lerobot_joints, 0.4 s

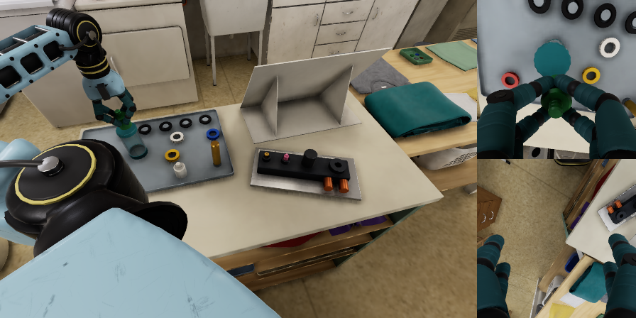R joints 138 7 -138 35 -33 110 108, 540 -179 488, 0 0 -100, 0 100 0, 112, tips 19 -66 131, 19 66 131, -19 66 131, -19 -66 131. L joints 91 128 -89 107 -91 92 -41, 200 611 181, 0 1 -100, 94 -34 -1, 0, tips 21 5 128, 19 -10 129, -19 -9 129, -19 9 129. Torso joints 785. Base. Head 46 52. Camera 104 56 598, 43 44 -79, 72 -69 0
{"right_j1.pos": 137.6, "right_j2.pos": 6.6, "right_j3.pos": -138.3, "right_j4.pos": 34.7, "right_j5.pos": -33.1, "right_j6.pos": 110.4, "right_j7.pos": 107.5, "right_grip.pos": 100, "right_thumb_x.pos": 18.6, "right_thumb_y.pos": -65.8, "right_thumb_z.pos": 131.2, "right_index_x.pos": 18.6, "right_index_y.pos": 65.7, "right_index_z.pos": 131.2, "right_middle_x.pos": -18.6, "right_middle_y.pos": 65.7, "right_middle_z.pos": 131.2, "right_ring_x.pos": -18.6, "right_ring_y.pos": -65.7, "right_ring_z.pos": 131.2, "left_j1.pos": 90.6, "left_j2.pos": 127.5, "left_j3.pos": -88.6, "left_j4.pos": 106.5, "left_j5.pos": -90.6, "left_j6.pos": 91.7, "left_j7.pos": -41.2, "left_grip.pos": 0, "left_thumb_x.pos": 21.1, "left_thumb_y.pos": 4.9, "left_thumb_z.pos": 127.8, "left_index_x.pos": 18.6, "left_index_y.pos": -9.8, "left_index_z.pos": 129.4, "left_middle_x.pos": -18.6, "left_middle_y.pos": -8.9, "left_middle_z.pos": 129.1, "left_ring_x.pos": -18.6, "left_ring_y.pos": 9.3, "left_ring_z.pos": 129.1, "t1.pos": 784.5, "forward.pos": 0.0, "left.pos": 0.0, "turn_left.pos": 0.0, "pan.pos": 46.2, "tilt.pos": 52.0}

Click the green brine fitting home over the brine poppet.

{"right_j1.pos": 137.6, "right_j2.pos": 6.6, "right_j3.pos": -138.3, "right_j4.pos": 34.6, "right_j5.pos": -33.1, "right_j6.pos": 110.5, "right_j7.pos": 107.5, "right_grip.pos": 100, "right_thumb_x.pos": 18.6, "right_thumb_y.pos": -65.8, "right_thumb_z.pos": 131.2, "right_index_x.pos": 18.6, "right_index_y.pos": 65.7, "right_index_z.pos": 131.2, "right_middle_x.pos": -18.6, "right_middle_y.pos": 65.7, "right_middle_z.pos": 131.2, "right_ring_x.pos": -18.6, "right_ring_y.pos": -65.7, "right_ring_z.pos": 131.2, "left_j1.pos": 90.1, "left_j2.pos": 114.0, "left_j3.pos": -90.8, "left_j4.pos": 119.2, "left_j5.pos": -90.6, "left_j6.pos": 89.4, "left_j7.pos": -6.0, "left_grip.pos": 0, "left_thumb_x.pos": 18.3, "left_thumb_y.pos": -15.8, "left_thumb_z.pos": 114.9, "left_index_x.pos": 18.6, "left_index_y.pos": 25.3, "left_index_z.pos": 103.9, "left_middle_x.pos": -18.6, "left_middle_y.pos": 24.7, "left_middle_z.pos": 104.6, "left_ring_x.pos": -18.6, "left_ring_y.pos": -25.1, "left_ring_z.pos": 104.4, "t1.pos": 784.1, "forward.pos": 0.0, "left.pos": -0.1, "turn_left.pos": 0.0, "pan.pos": 46.1, "tilt.pos": 52.0}
